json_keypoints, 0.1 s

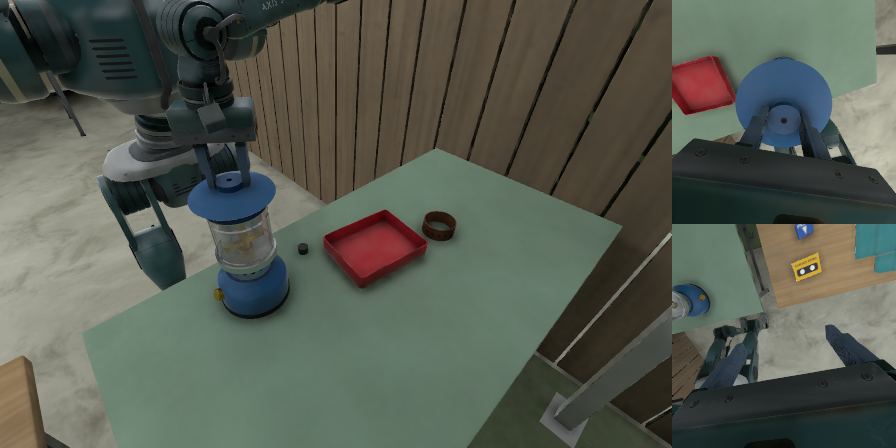R 323 -446 453, 0 0 -100, 0 -100 0, 110. L 408 -16 286, 0 0 -100, -56 -83 0, 43. Base. Camera 858 -179 570, -58 50 -65, 65 76 0
{"right": {"points": [322.6, -446.2, 573.3, 322.6, -381.2, 453.3, 322.6, -511.2, 453.3]}, "left": {"points": [408.3, -16.1, 405.6, 390.6, -42.2, 285.6, 425.9, 9.4, 285.5]}, "base": [0.0, 0.0, 0.000]}

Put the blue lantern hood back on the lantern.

{"right": {"points": [322.5, -446.2, 573.4, 322.5, -381.2, 453.3, 322.5, -511.2, 453.4]}, "left": {"points": [408.2, -15.9, 400.5, 392.2, -39.6, 280.6, 424.1, 7.1, 280.4]}}
